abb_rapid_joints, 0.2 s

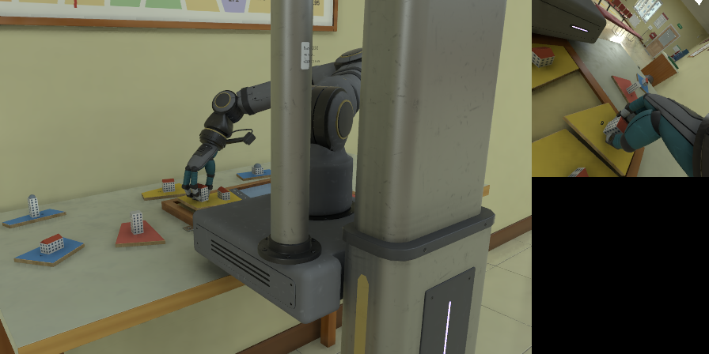R joints 70 75 78 115 -43 59 -76, 390 47 49, 1 0 -100, -20 98 0, 17, tips 13 24 105, 17 53 105, 4 53 106. Torso joints 538. Base. Camera -530 552 378, 77 -58 -27, -60 -80 0
MoveAbsJ [70.2,74.7,78.1,114.7,-43.1,58.6,-76.3], vmax, fine, tool0;
g_MoveTo 16.6;
Set_thumb [12.6,24.0,104.6];
Set_index [17.5,53.1,105.5];
Set_middle [3.7,53.3,105.6];
Set_torso [538.4];
Set_base [0.0,0.0,0.0];

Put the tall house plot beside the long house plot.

MoveAbsJ [69.4,75.2,77.3,114.4,-43.6,58.6,-77.1], vmax, fine, tool0;
g_MoveTo 2.1;
Set_thumb [13.1,29.1,103.5];
Set_index [17.3,49.6,104.6];
Set_middle [3.8,51.3,104.9];
Set_base [0.1,0.3,0.0];
